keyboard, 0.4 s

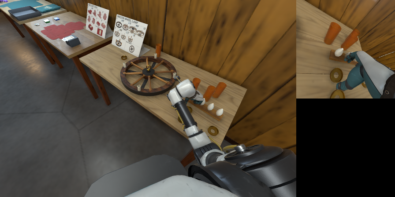R 272 620 457, 0 100 0, 91 0 42, 80, tips 15 -1 124, 24 92 126, 6 95 125, -10 40 67, -21 39 60. Base. Camera 1503, 0 78 62, 100 0 0

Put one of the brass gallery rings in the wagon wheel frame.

> d1 f25 s5 e1 x8 thumb 0 3 0 index 0 -1 0 middle 0 -5 0 ring 0 0 -1 little -1 1 -1
